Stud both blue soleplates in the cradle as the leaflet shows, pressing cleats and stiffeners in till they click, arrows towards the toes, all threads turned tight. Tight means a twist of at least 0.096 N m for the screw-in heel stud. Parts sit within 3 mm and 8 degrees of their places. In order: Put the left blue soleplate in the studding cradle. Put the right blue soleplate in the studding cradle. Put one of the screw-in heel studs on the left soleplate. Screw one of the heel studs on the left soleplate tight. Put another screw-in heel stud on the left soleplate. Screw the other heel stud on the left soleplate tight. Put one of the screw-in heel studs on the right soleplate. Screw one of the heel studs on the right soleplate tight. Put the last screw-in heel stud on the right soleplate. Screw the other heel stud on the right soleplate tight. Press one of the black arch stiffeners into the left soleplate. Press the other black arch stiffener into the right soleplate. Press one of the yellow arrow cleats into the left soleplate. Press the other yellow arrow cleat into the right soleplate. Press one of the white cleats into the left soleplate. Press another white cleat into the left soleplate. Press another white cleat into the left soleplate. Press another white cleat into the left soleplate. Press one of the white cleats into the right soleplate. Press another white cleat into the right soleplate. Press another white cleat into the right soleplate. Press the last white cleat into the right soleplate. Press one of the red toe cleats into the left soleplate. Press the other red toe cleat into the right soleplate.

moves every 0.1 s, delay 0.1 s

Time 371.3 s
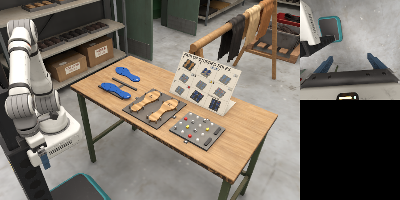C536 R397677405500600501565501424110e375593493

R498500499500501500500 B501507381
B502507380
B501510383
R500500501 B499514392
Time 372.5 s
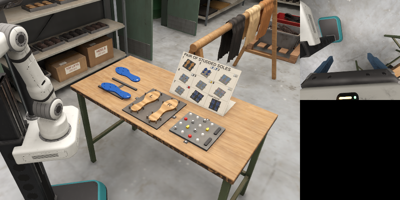C536 R339678397500600501513501401110e368593481

hold
R501501499
hold
R501500500
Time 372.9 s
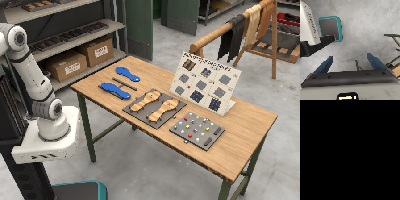C536 R338678397500600501513501401110e367593481

hold
hold
B500500500
B504500501
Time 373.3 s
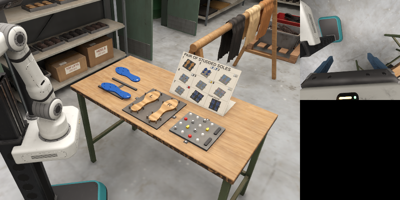C536 R338678397500600501513501401110e367593481

B514500502
B526500504
B537499501
B546498501
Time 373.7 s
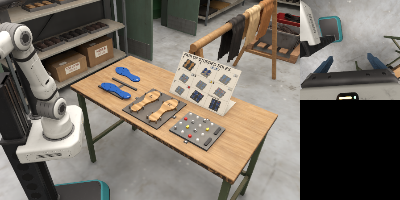C536 R349678398500600501514501401110e377593483

B552498503
B553498505
B551498507
B545498508
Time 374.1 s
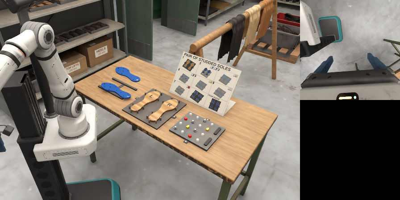C536 R367678401500600501514501401110e392593485

B536499509
B524499508
hold
hold
